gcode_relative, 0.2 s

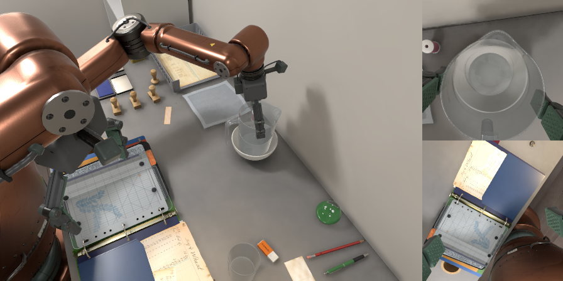R 506 74 403, 0 0 -100, 0 -100 0, 138. L 684 547 159, 16 7 -98, 37 -93 0, 116. Camera 779 -123 870, -22 59 -77, 94 33 -1

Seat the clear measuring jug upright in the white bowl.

T2 G91 G1 X0.7 Y-0.1 Z-7.3 A0.0 B0.0 C0.0 S111.0
